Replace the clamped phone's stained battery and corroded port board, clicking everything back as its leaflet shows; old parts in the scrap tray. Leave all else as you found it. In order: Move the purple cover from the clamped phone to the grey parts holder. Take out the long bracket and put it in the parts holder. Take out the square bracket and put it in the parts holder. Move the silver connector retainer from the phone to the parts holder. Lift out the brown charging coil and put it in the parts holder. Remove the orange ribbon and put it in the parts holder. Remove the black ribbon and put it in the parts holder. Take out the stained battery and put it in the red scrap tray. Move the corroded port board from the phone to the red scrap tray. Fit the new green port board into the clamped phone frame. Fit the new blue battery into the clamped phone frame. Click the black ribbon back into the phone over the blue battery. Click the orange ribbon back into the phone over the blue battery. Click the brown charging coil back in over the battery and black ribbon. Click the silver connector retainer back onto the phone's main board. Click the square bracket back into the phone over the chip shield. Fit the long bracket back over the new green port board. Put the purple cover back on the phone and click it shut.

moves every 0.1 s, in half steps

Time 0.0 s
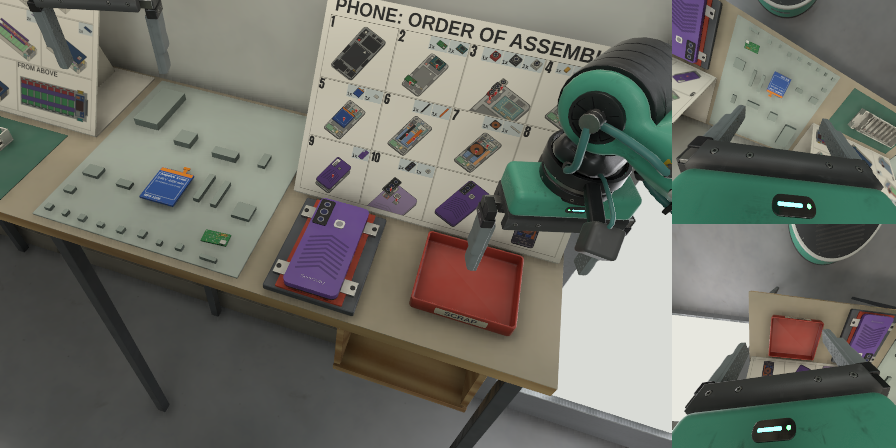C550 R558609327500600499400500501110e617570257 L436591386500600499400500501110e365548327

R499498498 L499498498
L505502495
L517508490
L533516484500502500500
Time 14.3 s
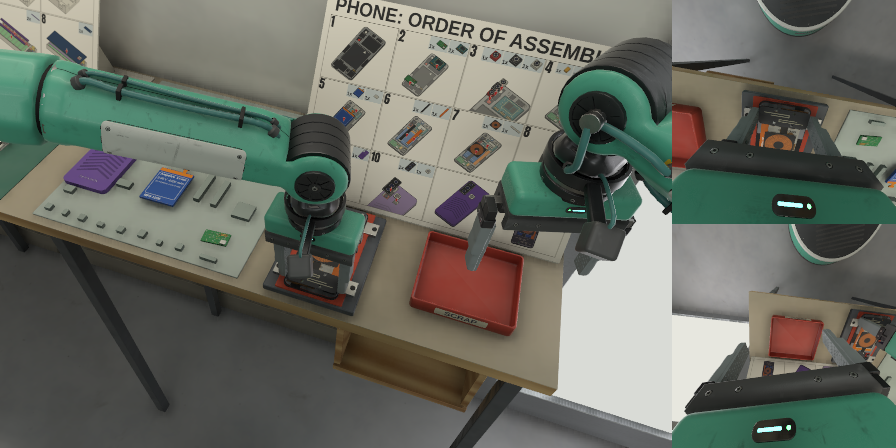C550 R558609327500600499400500501110e616570257 L500643344500600499405500530073e409566338

L499498498500500500490
L499498498500500500490
L499498498501500498490
hold
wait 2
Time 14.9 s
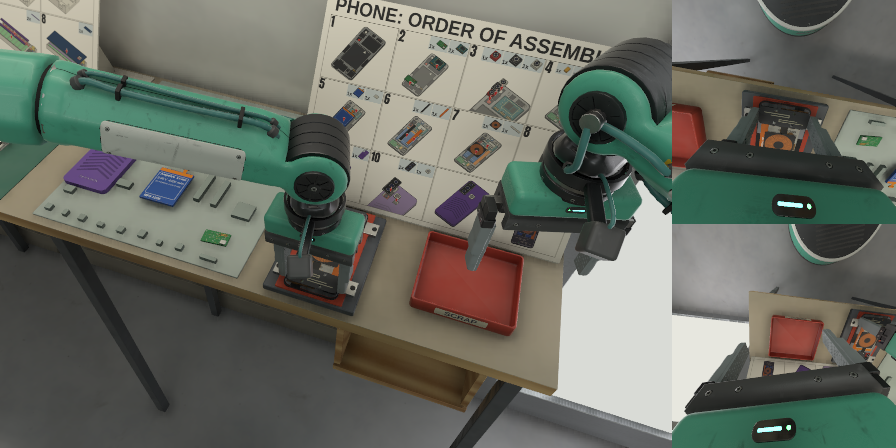C550 R558609327500600499400500501110e616570257 L500643344500600500405500530073e409566338

hold
L499494498
L499488498
L499482498500500500500
L496480501
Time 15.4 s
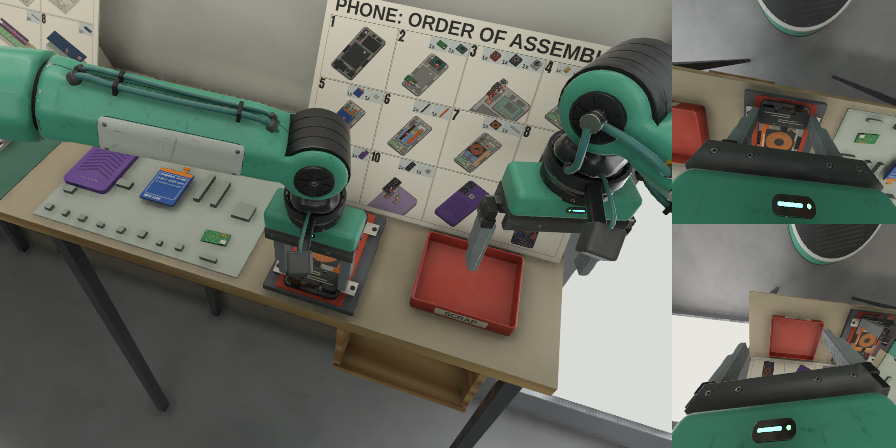C550 R558609327500600499400500501110e616570257 L500640344500600499405500531073e409566338

L491474510
L482472522
L471476542
L460482558e472500503
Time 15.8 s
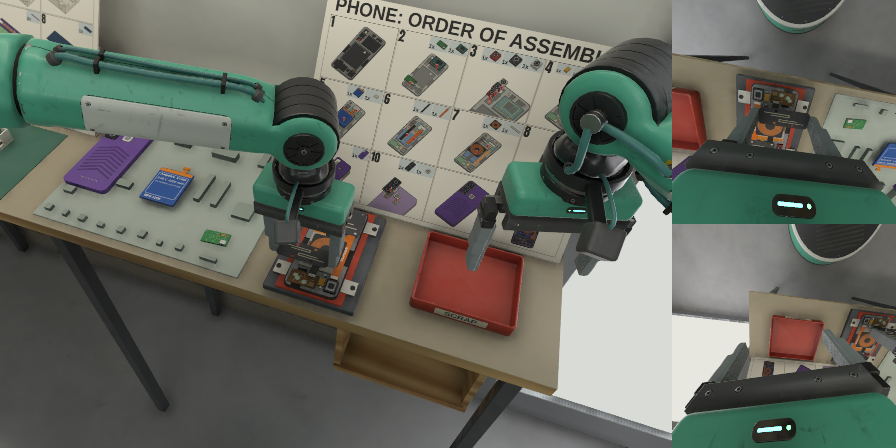C550 R558609327500600499400500501110e616570257 L495635351500600499405500531073e405564338

L453490570e468504504
L447492577e468506504
L444496581
L446498581
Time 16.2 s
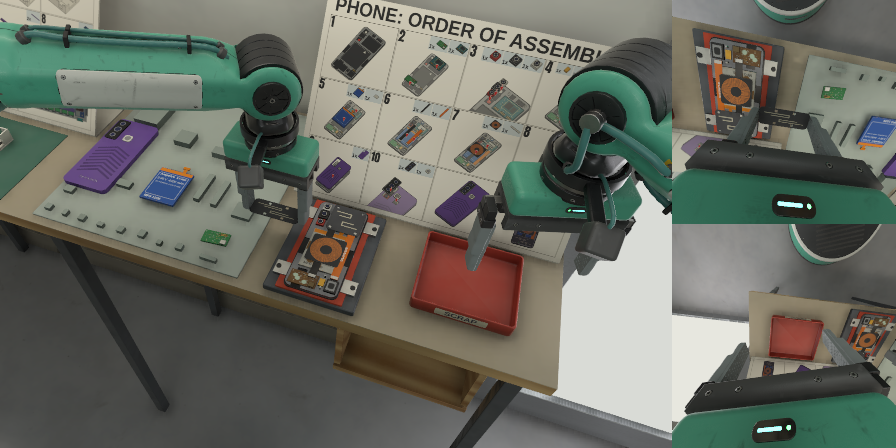C550 R558609327500600499400500501110e616570257 L484634368500600499405501531073e397565339

L446502581
L446504581
L446506581e491516504
L446508581e495516503
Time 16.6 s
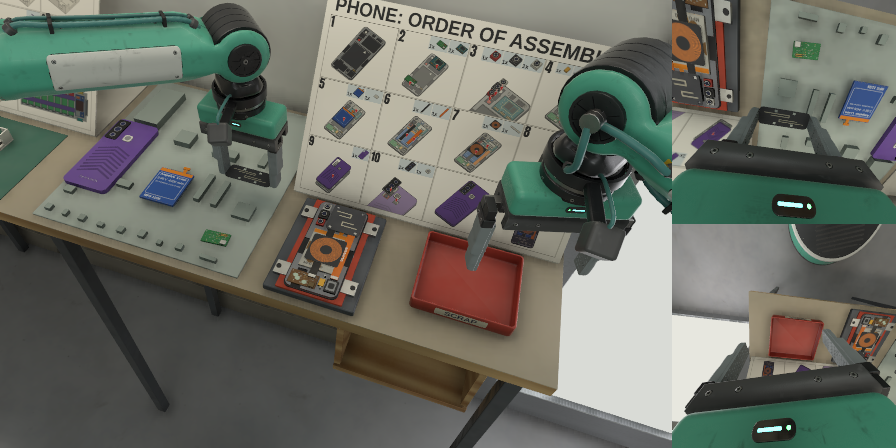C550 R558609327500600499400500501110e616570257 L473636387500600499405500531073e393569340

L446510579e499522504
L447514577e505526505
L453514568
L461516554
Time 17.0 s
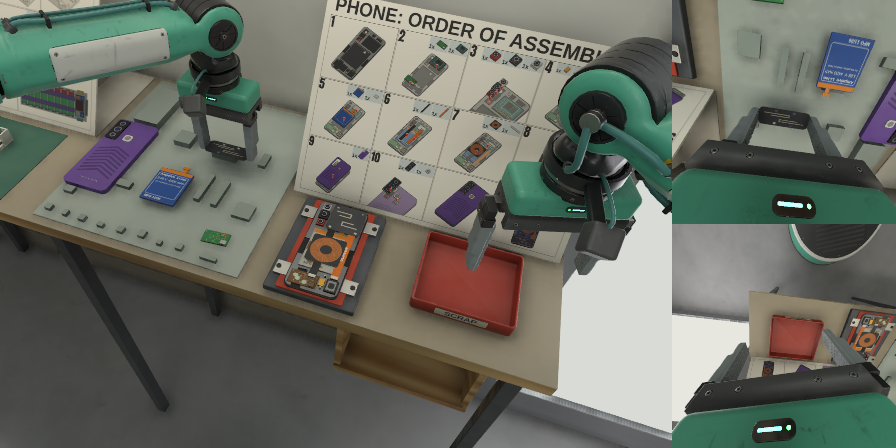C550 R558609327500600499400500501110e617570257 L462639403500600499405501531073e393574341

L474514537
L484512523
L492508508
L496504501
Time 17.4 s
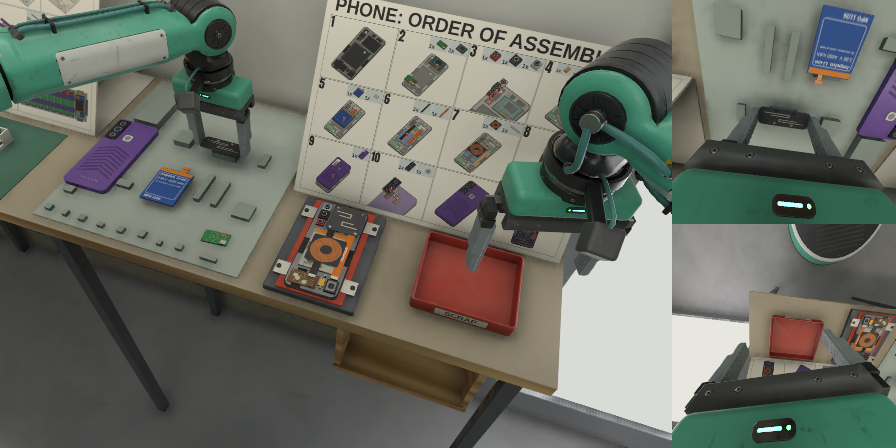C550 R558609327500600499400500501110e617570257 L459642407500600499405500531073e394577341

hold
hold
L498498499
hold
hold
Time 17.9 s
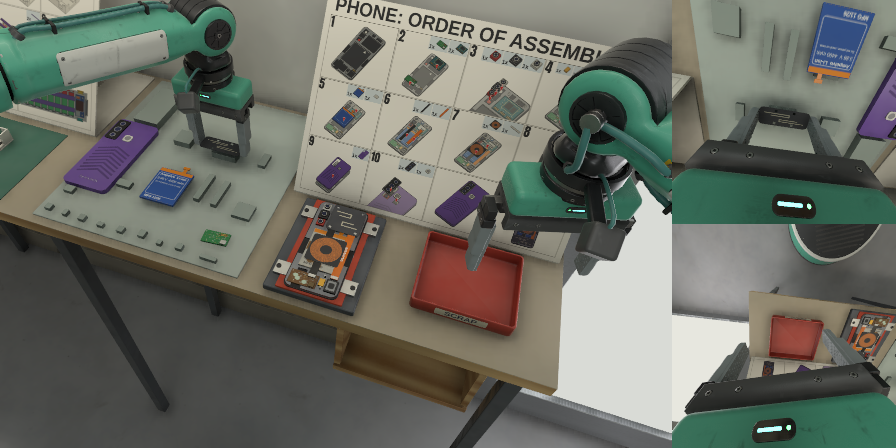C550 R558609327500600499400500501110e616570257 L459642408500600499405500530073e394578342

hold
L501504498
L502510501
L500512500
L498510499
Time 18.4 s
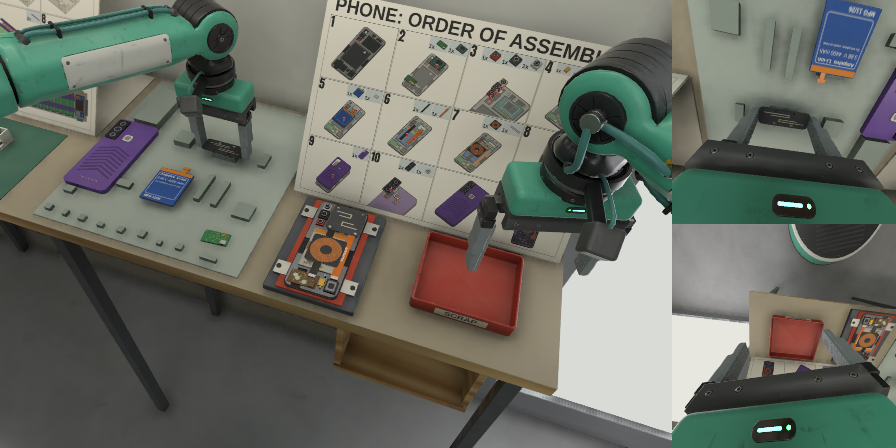C550 R558609327500600499400500501110e616570257 L460644408500600499405500530073e395579342

L499506498
L499502498500500500510
L499500498500500500507
hold
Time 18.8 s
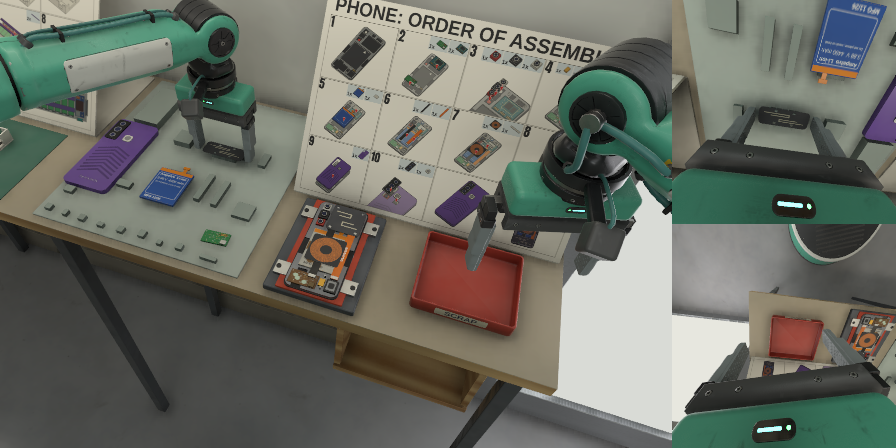C550 R558609327500600499400500501110e616570257 L460646408500600499405500530080e395580342

hold
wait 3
L497490497
L497484495
L503476490502504501500
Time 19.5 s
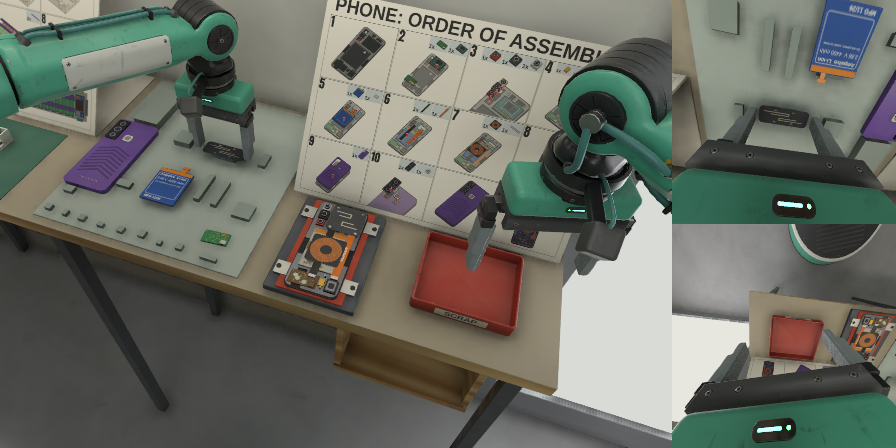C550 R558609327500600499400500501110e616570257 L460644408500600499405500530080e395579342

L506472483500510500500
L512474476500520500500e503480497
L519478468500528500475
L525480461500532500500
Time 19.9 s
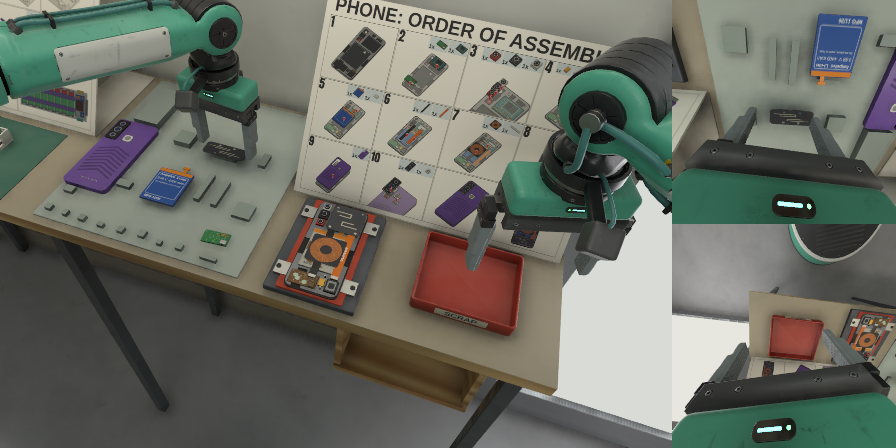C550 R558609327500600499400500501110e617570257 L463639403500600500410500543071e394575341

L528484458500536500500
L530486456500538500500
L534488457500538500500
L536492458500538500500
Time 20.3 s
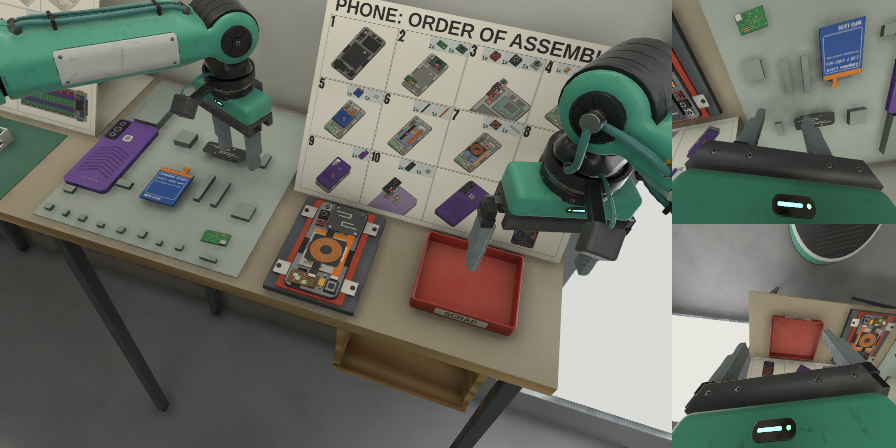C550 R558609327500600499400500501110e616570257 L470636395499600500425500567055e394573341

L536492458498538499500
L538494458498538499500e523498500
L539494461500538500500e525494498
L539494462501538498500e527500501
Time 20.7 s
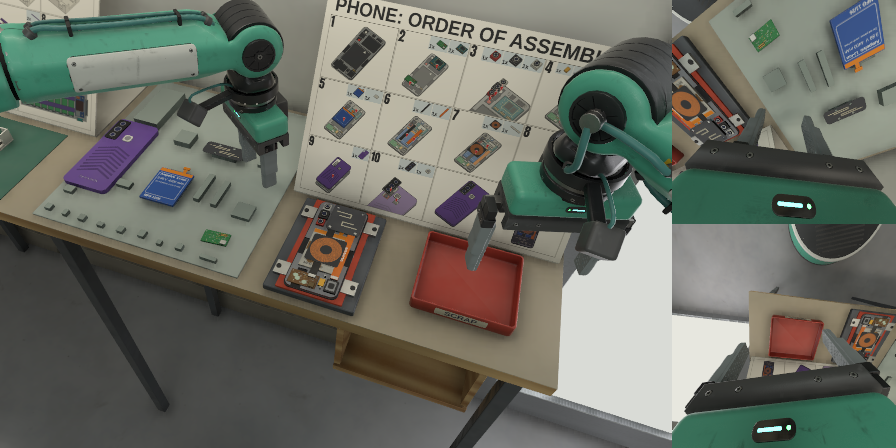C550 R558609327500600499400500501110e617570257 L478635386499600500448500585055e398572341

L541496463501536498500e525502498
L542498465500536500500
L543496468500538500500
L545498468500538500500
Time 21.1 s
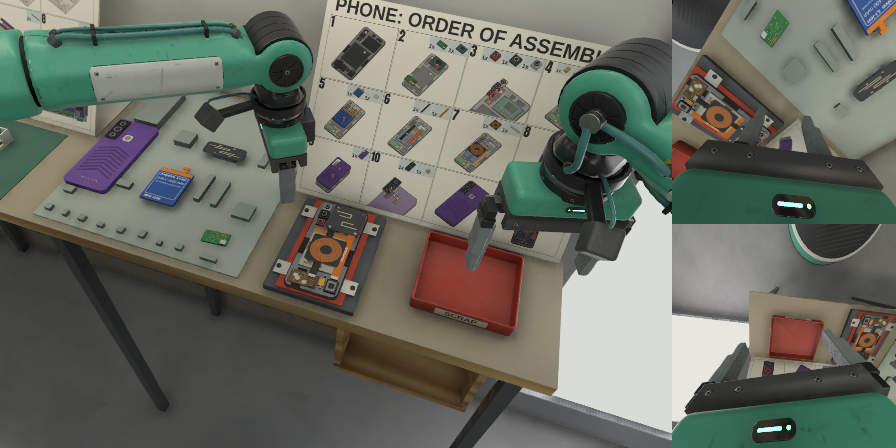C550 R558609327500600499400500501110e616570257 L488635379500600500474500596055e404572340

L545500470500538500500
L546500473500538500500
L548500475500538500500
L547504477501536498500e547506494
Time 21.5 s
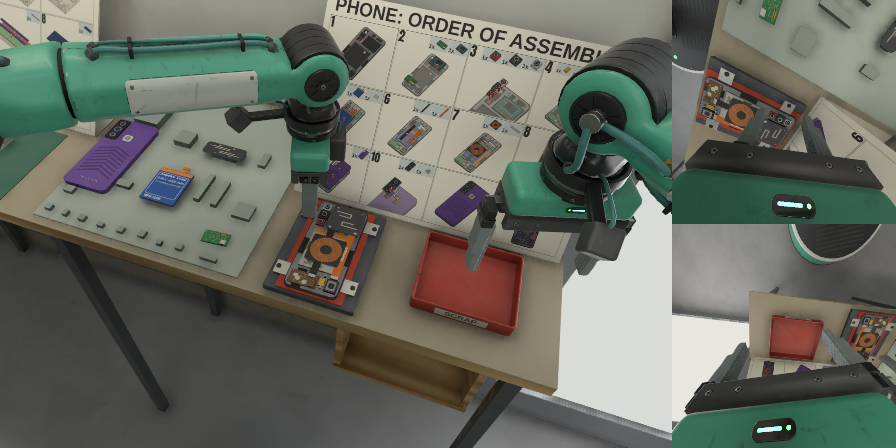C550 R558609327500600499400500501110e616570257 L499635373499600499503501600055e412574339

L547506479501536498500
L541506484500532500500
L534508488500526500500
L524512494500516500500
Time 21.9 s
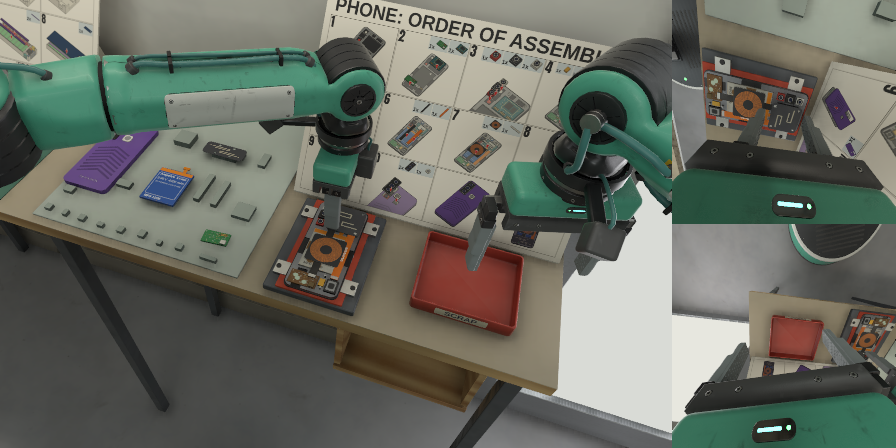C550 R558609327500600499400500501110e616570257 L508637370500600499526501596055e421576338

L516512496501510498500
L507508498
L501504498
hold
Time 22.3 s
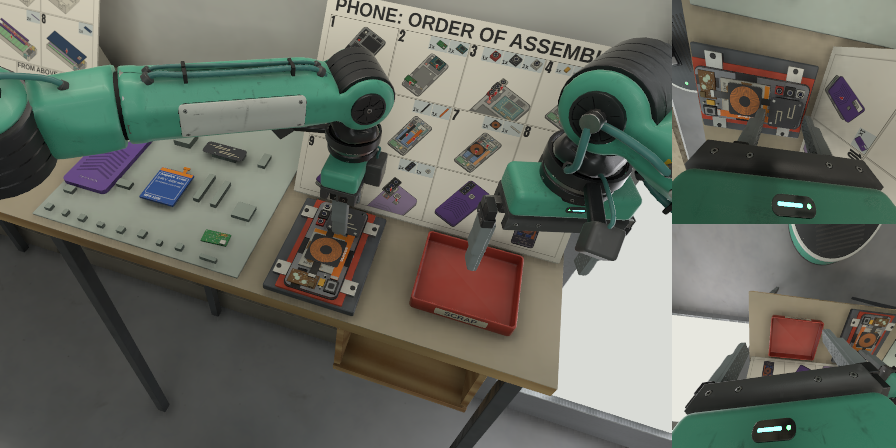C550 R558609327500600499400500501110e616570257 L511639370500600499531501595055e423578337

hold
hold
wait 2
L500506500
L500512500
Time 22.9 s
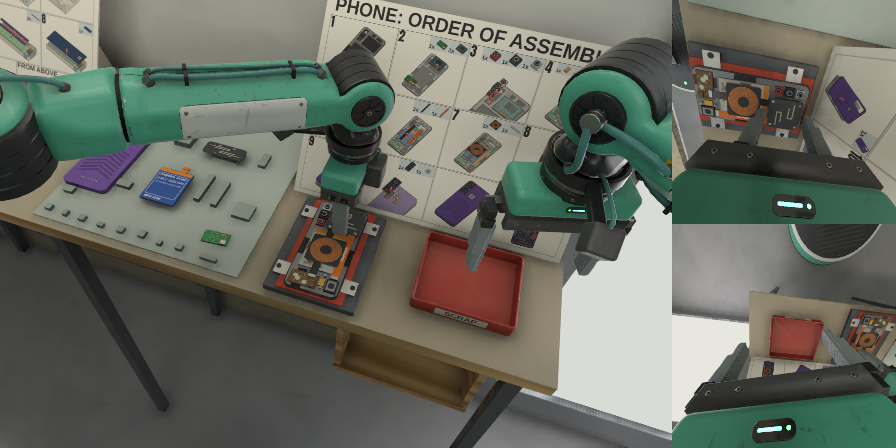C550 R558609327500600499400500501110e616570257 L511641370500600499531501595055e424578337

L501512498
L499508498
L499506498
hold
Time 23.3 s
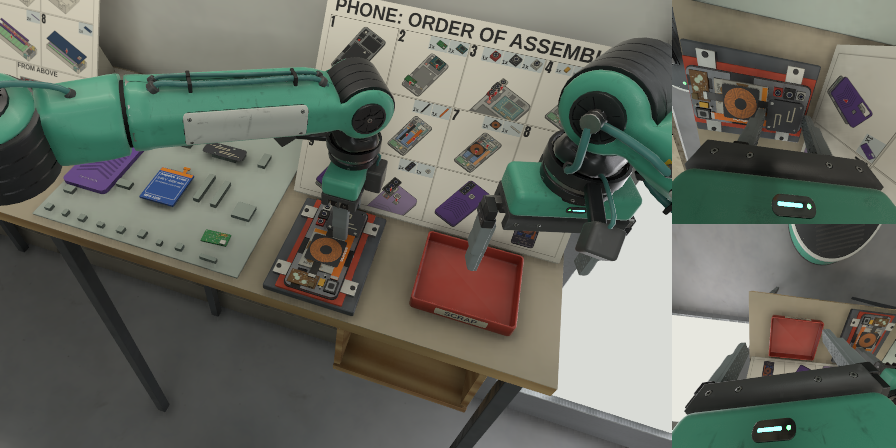C550 R558609327500600499400500501110e616570257 L511643370500600499531501595055e424580337

L499500498
L499500498500500500460
L499500498500500500460
L499500498500500500460
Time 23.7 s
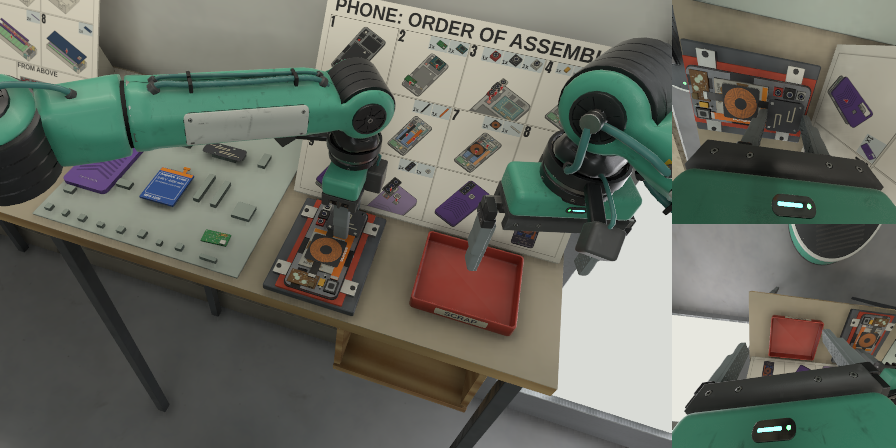C550 R558609327500600499400500501110e616570257 L511643370500600499531501595049e424580337

L499500498500500500490
L499500498500500500490
L499500498500500500490
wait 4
L499494498
L499490498
L499480498
L496474499
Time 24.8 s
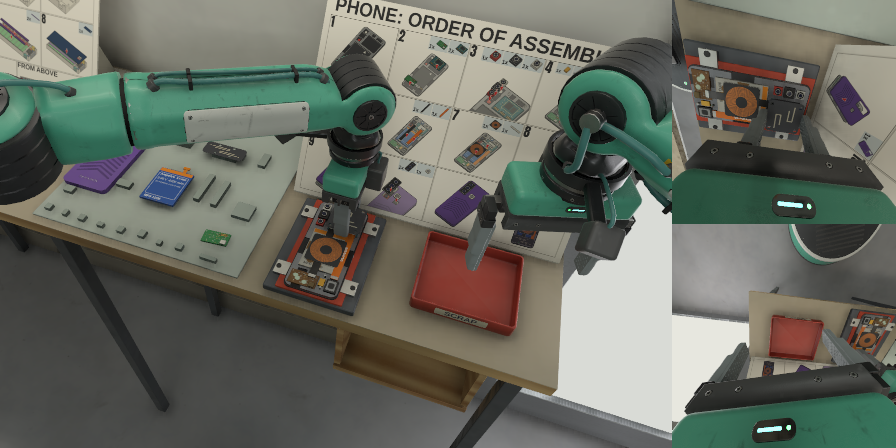C550 R558609327500600499400500501110e616570257 L511641370500600499531501595049e424579337

L487472503e496484499
L475470510e483482502
L455472521e467484506
L438480531
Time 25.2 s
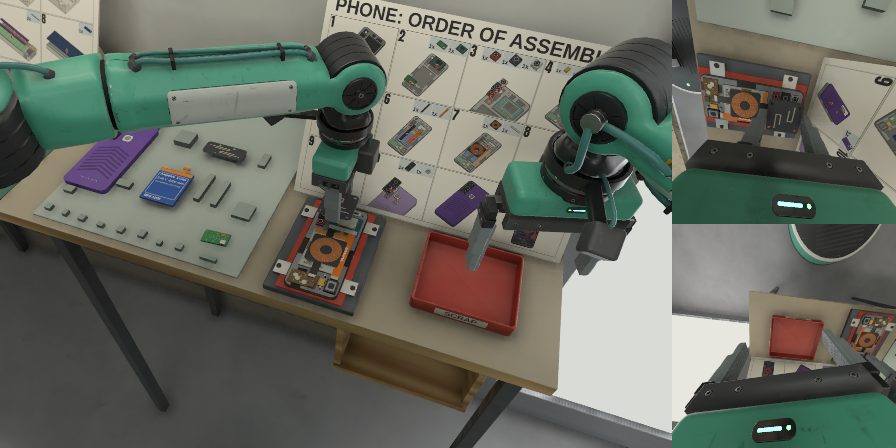C550 R558609327500600499400500501110e616570257 L506635373500600499531501595049e420575338

L424486540
L418490545
L415494548502500501500e442498508
L415496548e443496504
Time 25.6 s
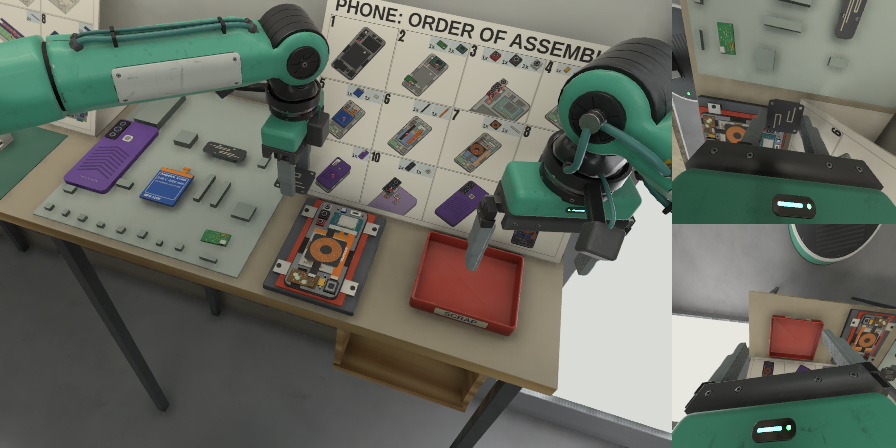C550 R558609327500600499400500501110e616570257 L489634383500600499531501595049e406574340

L417498549e450502503
L417500551e454506503
L417504551
L417504551
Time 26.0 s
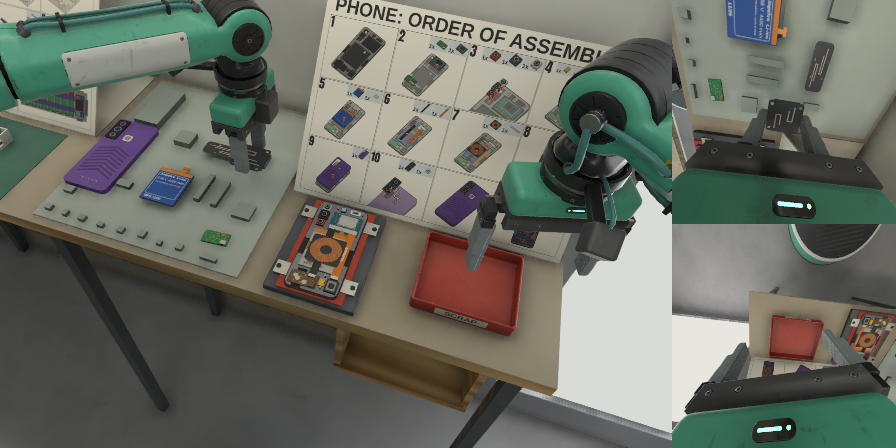C550 R558609327500600499400500501110e616570257 L471634394500600500531500595049e395575341

L418506553
L420508554502500501500
L422510554e479510501
L424510553e485508500
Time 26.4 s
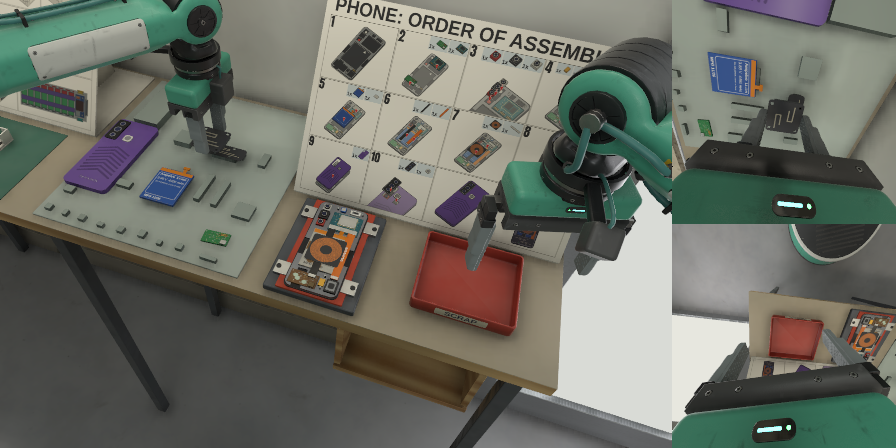C550 R558609327500600499400500501110e616570257 L454636406500600500531500595049e387578341

L432514546
L445518537
L462516525
L478514515
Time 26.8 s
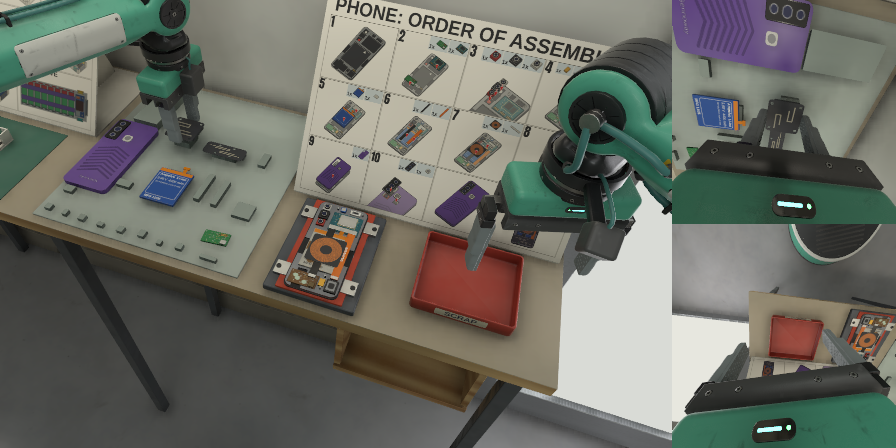C550 R558609327500600499400500501110e617570257 L442640415500600500531500595049e385581341

L488508505
L496504501
hold
hold
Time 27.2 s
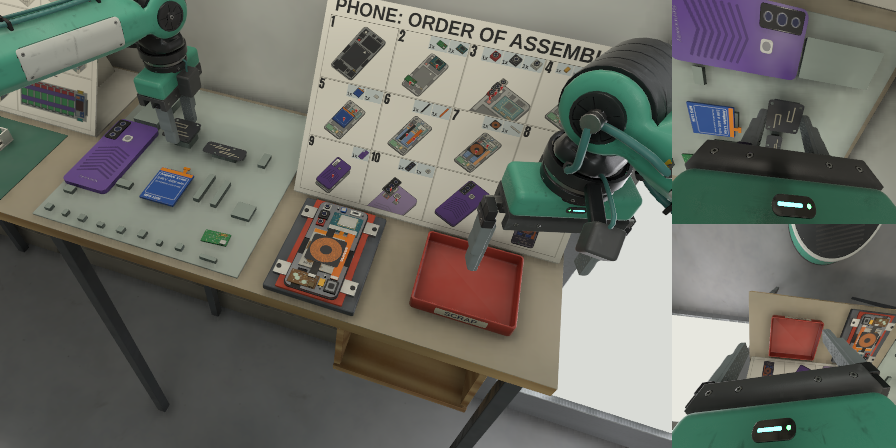C550 R558609327500600499400500501110e617570257 L441642416500600500531500595049e385582341

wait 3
L501506498
L500514500498500499500
L500516500
L501510498
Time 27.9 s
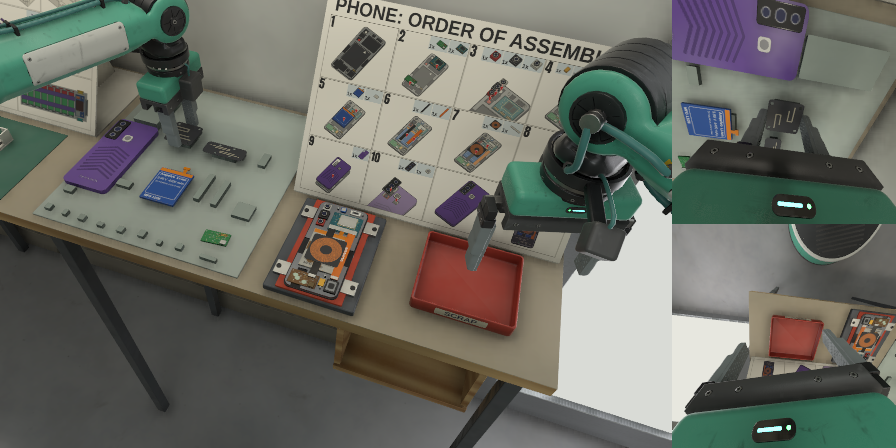C550 R558609327500600499400500501110e617570257 L441644417500600499531501595049e386583342

L499504498
L497502497500500500510
L497500497500500500507
hold
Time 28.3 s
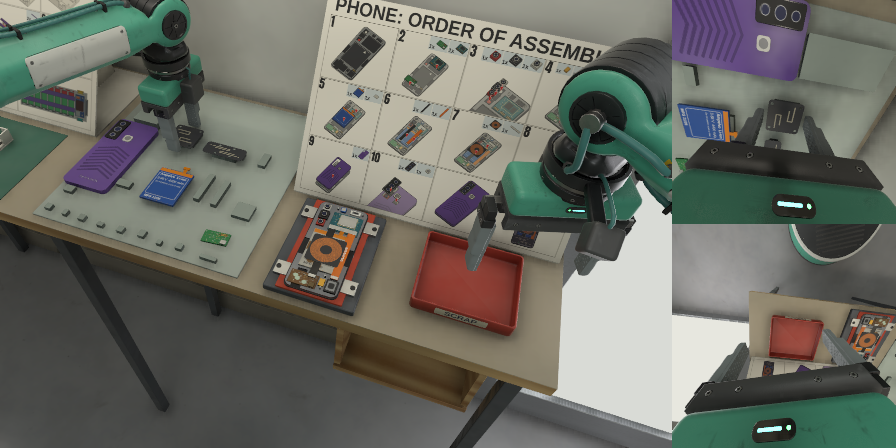C550 R558609327500600499400500501110e617570257 L441645416500600499531501595056e386584342

hold
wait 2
L499490498
L499484498
L506474491
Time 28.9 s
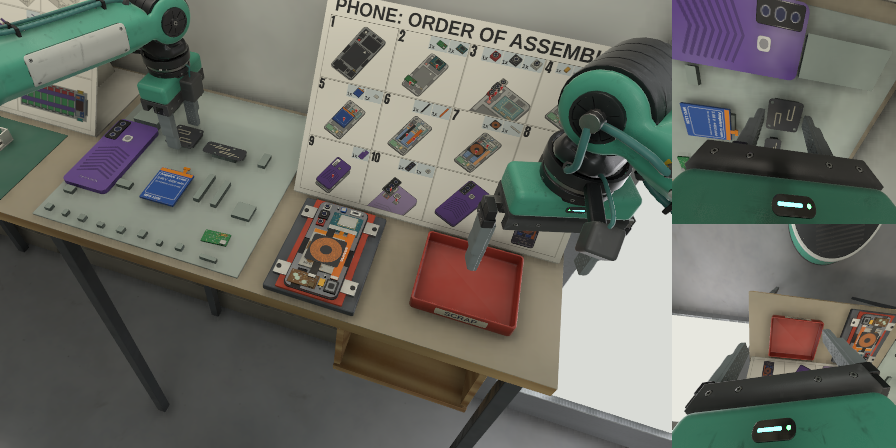C550 R558609327500600499400500501110e617570257 L441644417500600499531501595056e386583342

L515470481500500500460
L532470465501500502460e505476497
L547474454501500502472
L560478445501500504500
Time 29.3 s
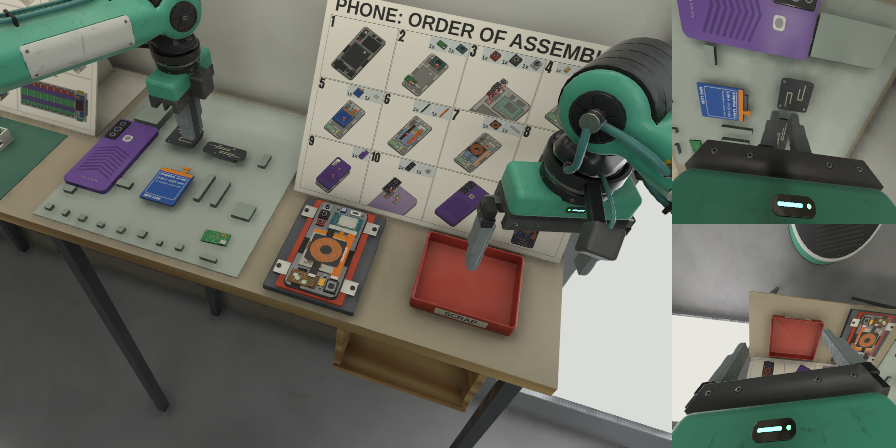C550 R558609327500600499400500501110e617570257 L448638410498600500531500595014e386578341

L566484438501500504500
L570488438501500504500e533486500
L570488438501500504500e541484500
L572492438503500505500e546486499
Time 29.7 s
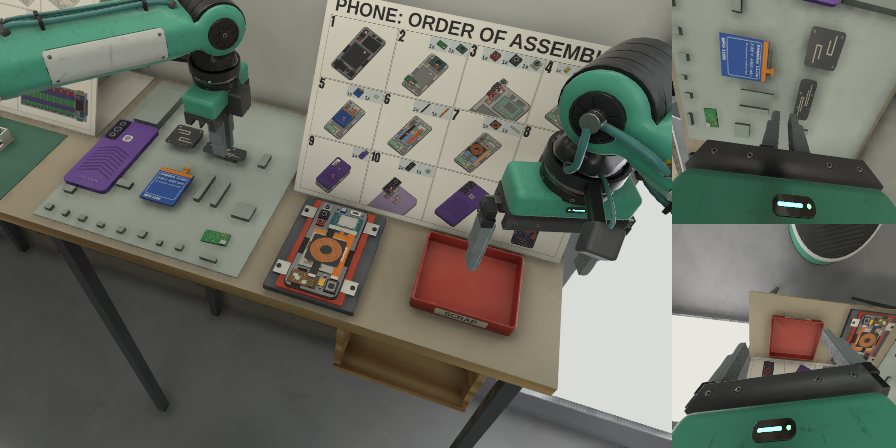C550 R558609327500600499400500501110e616570257 L464635397494600501531501595013e392575341

L572494438503500505500
L571494440501500504500
L573496440501500504500
L575500441501500504500e566496494
